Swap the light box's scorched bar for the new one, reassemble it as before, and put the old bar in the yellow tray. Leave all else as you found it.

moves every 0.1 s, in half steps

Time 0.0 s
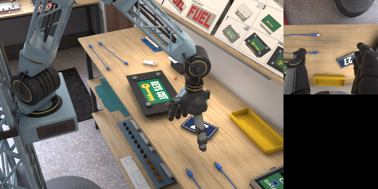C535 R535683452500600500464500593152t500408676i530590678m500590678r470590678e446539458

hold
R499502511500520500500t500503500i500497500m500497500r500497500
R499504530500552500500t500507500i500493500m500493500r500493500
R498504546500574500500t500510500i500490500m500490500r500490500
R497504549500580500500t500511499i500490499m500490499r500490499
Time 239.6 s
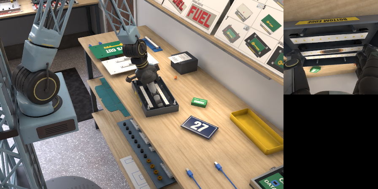C535 R509709551535593512483494598152t500395669i530604670m500598673r470598673e438540527

Rt500499499i500501499m500502499r500502499
Ri500501499
Rt500498498i500502498m500503498r500503498
Rt500496497i500503497m500503497r500503497
Rt500496497i500502498m500503498r500503498
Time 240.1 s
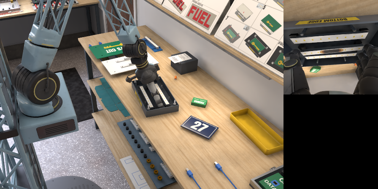C535 R509709551535593512483494598152t500393667i530607667m500601670r470601670e438540527

Rm500504498r500504498
Rt500499499i500500501m500504498r500504498
Ri500499501
Rm500502499r500502499
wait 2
R498502499m500501500r500501500
R498504499498500499500
hold
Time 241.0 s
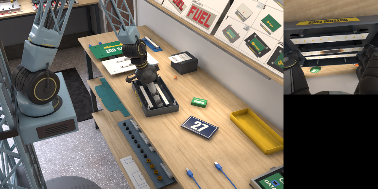C535 R509710551535593511483494598152t500391665i530607668m500607668r470607668e437541528

hold
hold
hold
hold
Rt500503502i500496503m500495503r500495503
Rt500505503i500494504m500493504r500493504
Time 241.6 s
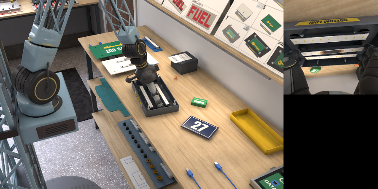C535 R509710551535593511483495598152t500392666i530606668m500606668r470606668e437541528

Ri500494504m500493504r500494504
Rt500503503i500495503m500495503r500495503
Rt500499500i500498501m500501500r500501500
Rt500502501i500497501m500501499r500500499
Rt500505502m500499500r500500499
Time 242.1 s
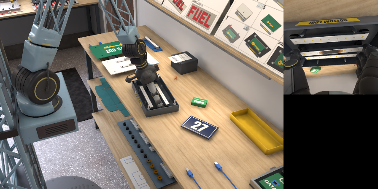C535 R509710551535593511483495598152t500393667i530603671m500601672r470601672e437541528

Rm500499500r500499500
Rt500506504i500494504m500497502r500497502
Rt500505503i500493504
hold
hold
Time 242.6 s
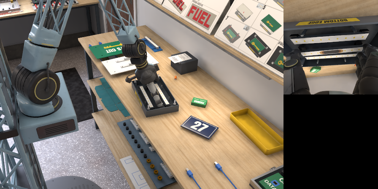C535 R509710551535593511483495598152t500396668i530604670m500598673r470598673e437541528

hold
Ri500492504
hold
R500500500
R500498500
R500496500
R500492500
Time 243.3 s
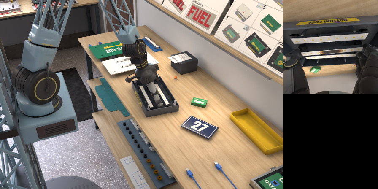C535 R509709551535593511483495598152t500396668i530603671m500598673r470597673e437541528

R500490500
R500488500
R500486500
R500486500
hold
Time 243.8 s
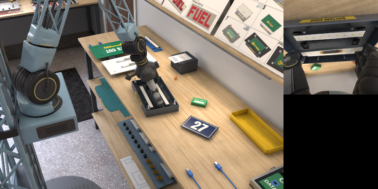C535 R509706551536593511483495598152t500396668i530603671m500598673r470597673e435539525

hold
hold
R504480495
R509456491
R518438484500498500500e477474436
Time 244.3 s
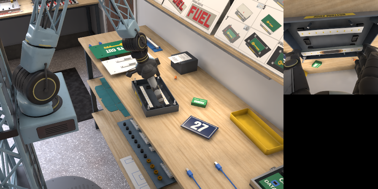C535 R510702550536593511483495598152t500396668i530603671m500597674r470597673e433536520

R530434479e478476434
R548448469503498499500e495486445
R565466456e514496460
R578484448502498496500t500503502i500491504e533506467
R585494443e545510470
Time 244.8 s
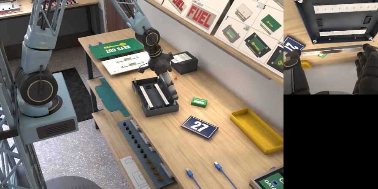C535 R527690539537592513481494598152t500395668i530603671m500598674r470597673e434533506

R589500438502500496500e552514469
R591500439503500495500e553516468
R586500439501498494500e551518462
R583498442501498494500e549518457
R583498442503498495500t500506503i500494503m500499500
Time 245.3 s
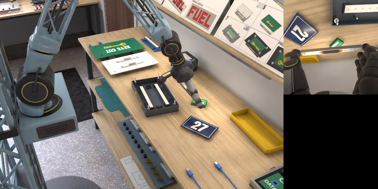C535 R551690524540590514480494598152t500394668i530602671m500597674r470597673e449538497

R587498442503500495500
R591498439501500494500
R591500439501498494500
R592498437503498495500i500492504
R593498435503498495500
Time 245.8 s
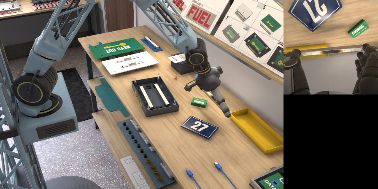C535 R576689507543589516478493597152t500395668i530603671m500596674r470597673e463546483

R592500437
R590500436503500495500
R591506439503500493500e548544454
R589518438502500492500
R582534444502500490500
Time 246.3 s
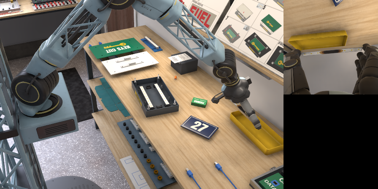C535 R599691492546587518477492597152t500395668i530603671m500596674r470597673e477558471

R573544448502500490500
R558542457502500490500
R542534471502500492500
R524520483503500495500
R509506495502500496500
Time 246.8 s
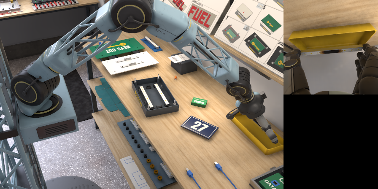C535 R613701482552583520476491597152t500395668i530603671m500596674r470597673e487571460

hold
hold
R500502500
R502518505499500502500
R506534512497500505500
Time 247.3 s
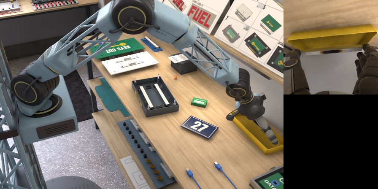C535 R613702483552583520476492597152t500395668i530603671m500596674r470597673e488572459

R506542512496500509500
R503540504495500511500
R500530500498500510500
R502520501498500508500
R500512500
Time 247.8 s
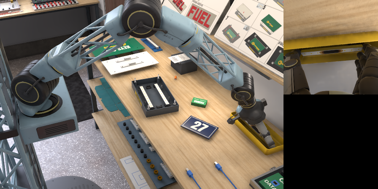C535 R614712484544588518477492597152t500395668i530603671m500596674r470597673e494578465

R499504502497500501500t500504502i500491504
hold
hold
R500500500
hold
R500502500
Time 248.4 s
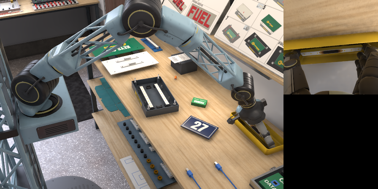C535 R614712484544588517477493597152t500394667i530602671m500596674r470597673e494578466

R500506500
R500508500
Ri500493504r500498502
hold
hold
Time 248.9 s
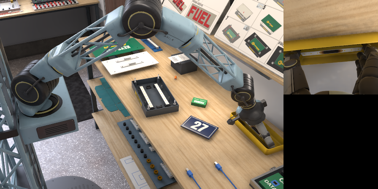C535 R614713484544588518477492597152t500395667i530602671m500596674r470599673e494578465

hold
Rt500502501i500496501r500498500
R499506502497500501500t500499500i500500499r500500499
Ri500501499r500501499
Rt500499499m500501499r500502499
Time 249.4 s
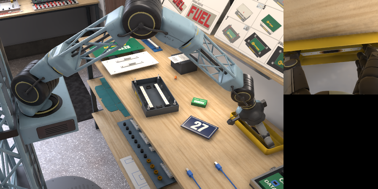C535 R614713484544588518477492597152t500393667i530603670m500596674r470599672e494579465

R499494502498500499500i500501500m500502499
R497474501501500494500
R495456502501500489500
R494450499501500489500i500501499m500503498r500502499
R495450506503498488500t500496497i500504496m500508495r500508494
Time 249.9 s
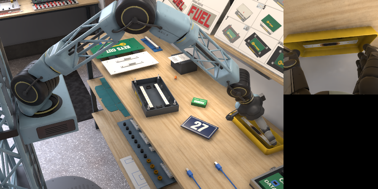C535 R613705484550585519476493597152t500393666i530604670m500598672r470600672e490573463

R494444508506498487500t500495497i500505496m500509494r500508494
R484436524506498487500t500497498i500504497
R471436548505496489500m500504497
R454452573
R439476591499498502500
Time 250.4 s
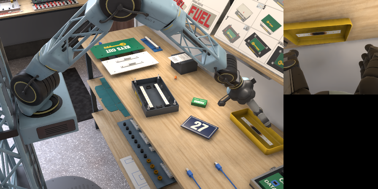C535 R607690494557579523473491596152t500390664i530608666m500608666r470608666e479562460

R431494603497498505500m500501500
R430500606497498507500e473460594
R429500603497498507500e471464599
R430500606497498507500e468468591
R429500603497498507500e468474582
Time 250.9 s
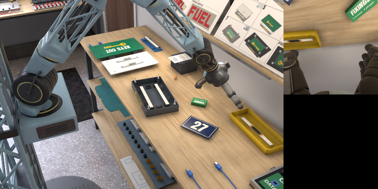C535 R586689525552582522472492596152t500390664i530609666m500609666r470608666e471552483

R429500603498498508500e468476578
R430500606498498508500e468480576
R430500606496498509500e468484573
R429502603496498509500e467488569
R431500604497498507500e467490564
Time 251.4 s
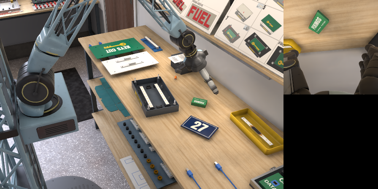C535 R568689550546586521471492595152t500390664i530609666m500609666r470608666e462547503

R431500604497498507500e472492555
R430502600497500507500e472494553
R434502602497500507500e470498559
R434500606497498507500e470500563
R438500608497498505500e472502560
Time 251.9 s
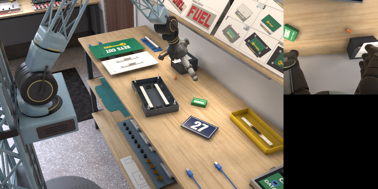C535 R547690581541589519470494595152t500390664i530609666m500609666r470608666e453546519

R440500607
R444500609
R444500613
R447502612
R449500613
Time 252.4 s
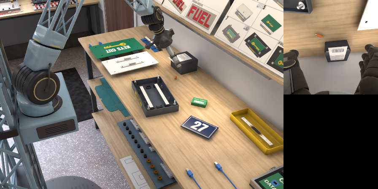C535 R532690611540590518470494595152t500390664i530609666m500609666r470608666e444548537

R450498616
R451500616
R457500619
R461500619503498499500
R465500621504498497500
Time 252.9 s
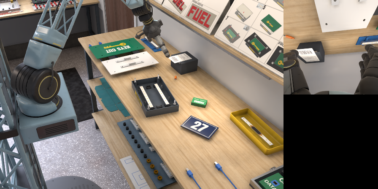C535 R521690640540590518470494595152t500390664i530609666m500609666r470608666e438556554

R471500621503500493500
R477500624504500491500
R481500624504498491500
R486500622505498489500
R486504624507498490500
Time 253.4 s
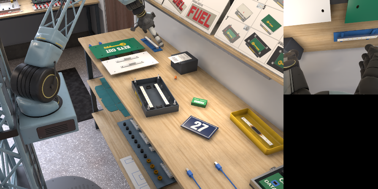C535 R514690677547586521469493595152t500390664i530609666m500609666r470608666e433571573

R486514624506498492500
R489530617503500493500
R491540604503500495500
R492540582
R497528552504498495500
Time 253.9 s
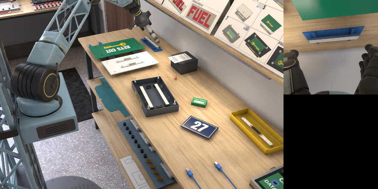C535 R510698705550584522469493595152t500390664i530609666m500609666r470608666e431595590

R500514522
hold
hold
hold
hold
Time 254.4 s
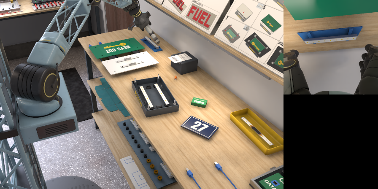C535 R510699706551583524468492595152t500390664i530609666m500609666r470608666e431598592

R503518499497500505500
R504536497496500509500
R506546496496500509500
R501542498498500508500
R500532500499500506500
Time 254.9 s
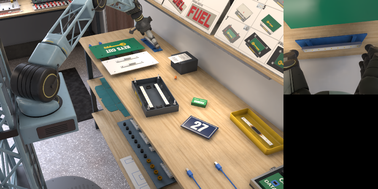C535 R510709706545587521469492595152t500390664i530609666m500609666r470608666e435604593

R503524499500500504500
R501512498
R501502498499500502500
hold
hold
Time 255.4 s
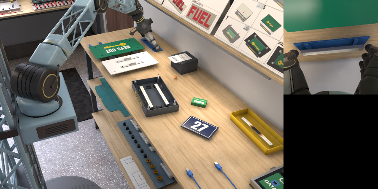C535 R510711706543588521469493595152t500390664i530609666m500609666r470608666e437607593

hold
R498498499
R498498499
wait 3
Rt500503502i500496503m500496503r500497502
Rt500505504i500494504m500494504r500494505
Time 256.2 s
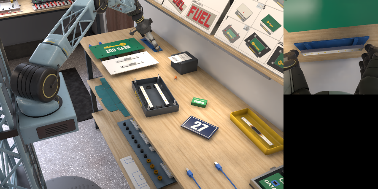C535 R510711706543588521469493595152t500390665i530607667m500607668r470607667e437606593

Ri500494504m500494504r500496503
Rt500504503i500494504m500495504r500496503
Rt500505504m500495504r500495504
Rt500501500i500500499
Rt500502501i500499500m500499500r500500499
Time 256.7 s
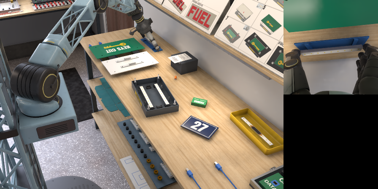C535 R510711706543588521469493595152t500394668i530604670m500600673r470601672e437606593

Rt500504502i500497502m500499500r500501499
Rt500507503i500494503m500498500r500500499
Rt500506504
Ri500494503
hold
Ri500493504
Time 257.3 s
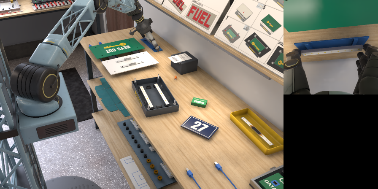C535 R510711706543588521469493595152t500396669i530604670m500597673r470600671e437606593

Rt500505503i500492505m500499501r500499501
hold
R500500500
R500498500t500506503i500490505m500498501r500498501
R501496498
R501496498
R500492500
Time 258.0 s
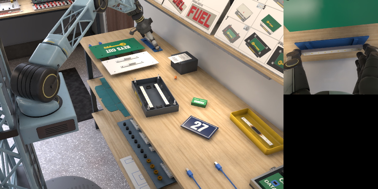C535 R510711706543588521469493595152t500396669i530604670m500596674r470598673e437606593

R500488500
R498480499501500498500
R497470496503500495500
R495462497504500491500
R495460497504500491500
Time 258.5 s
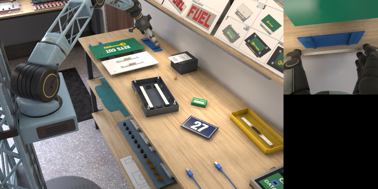C535 R509703706547585523469492595152t500396669i530604670m500595674r470598673e434601592

R495468497501500494500
Ri500489505m500499501r500499501
R500496500
hold
hold
hold
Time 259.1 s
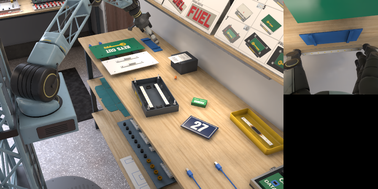C535 R509700705549584523469492595152t500396669i530603671m500595675r470597674e432598591

hold
R503500499
hold
hold
hold
R498478490504498497500
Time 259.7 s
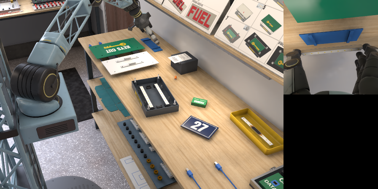C535 R509700705549584523469492595152t500396669i530603671m500595675r470597674e432598591

R498458477505498494500
R498446453503498493500
R499452433
R498470411501502498500
R498486393499504502500
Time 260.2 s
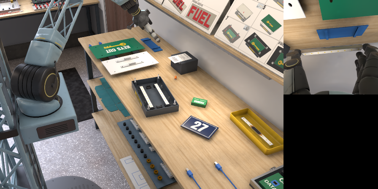C535 R509690688552581526467491594152t500396669i530603671m500595675r470597674e426579582

R498496384496506503500
R501500381496506503500
R499500380496506503500
R498500382497506505500
R498500382497506505500
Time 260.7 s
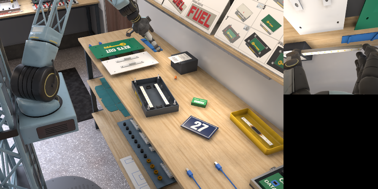C535 R509689659551583523471491595152t500396669i530603671m500595675r470597674e421561568

R501500381496506503500
R498500382496506503500t500505503i500489506
R498500382496506505500
R501500381
R501500381498506504500
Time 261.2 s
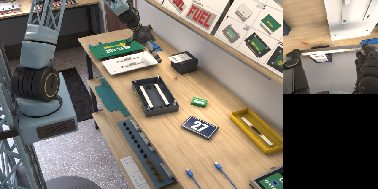C535 R510689623550584520476491597152t500395669i530602672m500595675r470597674e418549554

R498500382498506504500i500492504m500501500
R500500383496506505500t500505503i500493503m500501499r500501499
R501500381496506505500i500494502m500502499
R501502381498506504500t500504502i500495502r500502499
R498500382498506504500
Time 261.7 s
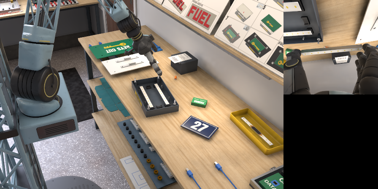C535 R510690591548586517481492598152t500395669i530603671m500596675r470599673e416540541

R498502382t500506503i500492504m500499500r500500501
R498506382498504504500t500507504r500498501
R498512384498506504500i500491505
R495522389
R490530400i500490505
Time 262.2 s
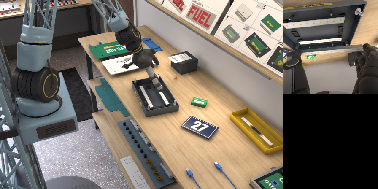C535 R509693560547587515484492598152t500396669i530604671m500595675r470597674e416536531

R490528422
R495520445
R498510471
R498504490
hold
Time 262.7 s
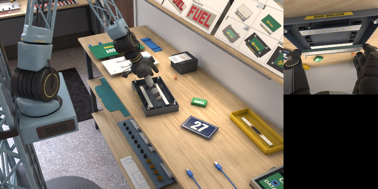C535 R508697549547587514485492598152t500396669i530604671m500595675r470597674e417537534

hold
R500524500498502499500t500505503
R500548500496502500500
R499552502494500499500
R501538498t500505502i500491504r500501499
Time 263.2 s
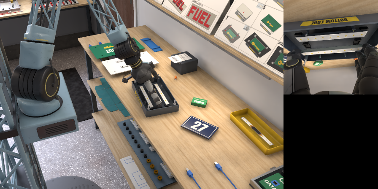C535 R508706550547588511485495599152t500396669i530603671m500595675r470597674e418544546

R499520497t500504502i500492504m500501500
Ri500493503r500502499
Rt500506503i500491504m500500501r500501500
Rt500507504r500499501
hold
R500502500i500490505m500499500
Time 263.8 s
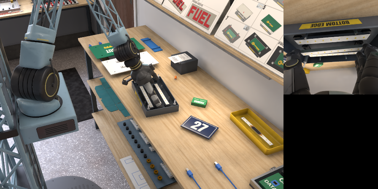C535 R508708549547587511485495599152t500396669i530603671m500596675r470598674e419546550

R500504500
R499506502t500505503i500491505
R498506504i500491504r500501499
R498504504
R500504504t500504502i500492504m500501499
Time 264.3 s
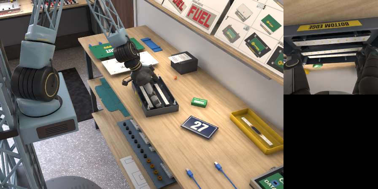C535 R508709550547587511485495599152t500395669i530603671m500595675r470597673e419548552

R499504502504498502500
R500504500i500492504
R501504498504500500500t500507504i500492504m500500501
R501504498504500500500m500499501r500499501
hold
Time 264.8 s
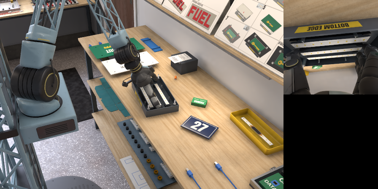C535 R508710550547587514485492599152t500395668i530602671m500596675r470598673e421548552

Rt500508504
hold
hold
Rt500505503i500494503
Rt500502501i500498501
